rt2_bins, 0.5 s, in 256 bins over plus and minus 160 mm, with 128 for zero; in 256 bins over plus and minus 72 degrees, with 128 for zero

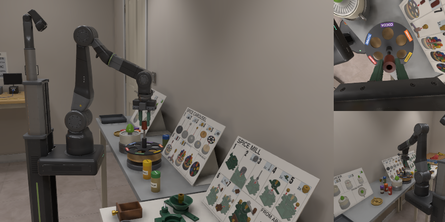R 412 -107 220, 0 0 -100, 98 -21 0, 27. Camera 474 -1651 641, 3 97 -22, 100 -3 2

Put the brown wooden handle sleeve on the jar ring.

0 127 128 99 129 128 128 255
